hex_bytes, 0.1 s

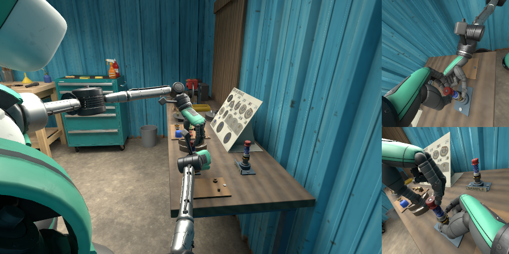R 17 417 752, -39 53 76, 89 0 46, 14, tips 15 28 124, 16 67 125, 6 45 63, -10 43 56, -22 42 50. L 16 343 757, 0 100 -1, -78 1 63, 15, tips 16 -31 124, 24 -63 125, 6 -61 125, -10 -43 56, -22 -42 51. Camera 475, 1 35 94, 100 -2 0

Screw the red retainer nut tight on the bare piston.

800800800800800800FFF80080080080080080080080080080080080080080080080280780180580780EFE6800800800800800800800800800800800800800800800
